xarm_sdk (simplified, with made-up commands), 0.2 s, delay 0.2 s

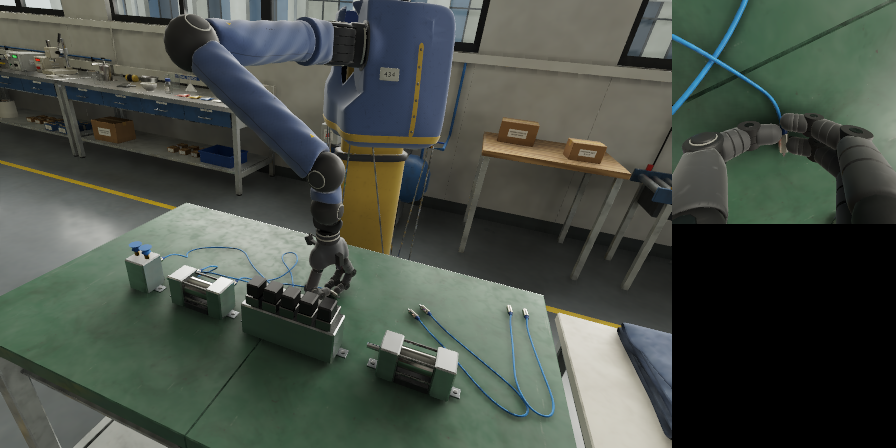R 664 -297 852, -6 11 -99, -53 84 12, 1, tips 0 -14 157, 15 5 159, -15 14 159. Base. Camera 1444 -451 1473, -87 17 -46, 15 99 8
arm.set_servo_cartesian([664.2, -296.7, 852.2, 172.9, 0.2, -147.8])
arm.set_gripper_position(5)
arm.move_thumb(0.0, -14.2, 156.7)
arm.move_index(15.2, 4.9, 159.2)
arm.move_middle(-15.2, 13.6, 158.9)
base.move(0.0, 0.0, 0.0)

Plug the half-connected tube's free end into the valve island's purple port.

arm.set_servo_cartesian([665.5, -298.4, 873.7, 173.1, -0.3, -150.4])
arm.set_gripper_position(0)
arm.move_thumb(0.0, 7.2, 142.3)
arm.move_index(15.2, -14.2, 146.5)
arm.move_middle(-15.2, -6.3, 148.3)
